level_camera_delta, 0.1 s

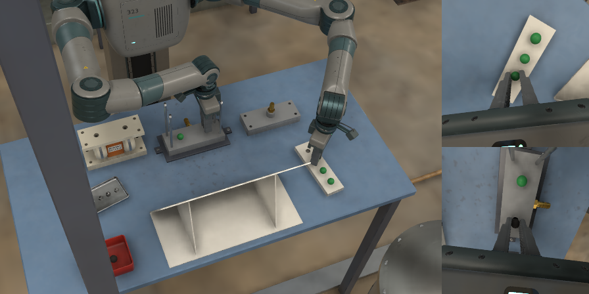R 5 1477 1167, 4 100 2, -36 0 93, 18. L 356 1508 1068, -1 100 0, -48 0 -88, 20. Base. Camera 2420, 3 81 59, 100 -3 0

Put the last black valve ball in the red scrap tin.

R500442500500500500492 L494476501500496499491 B500500500
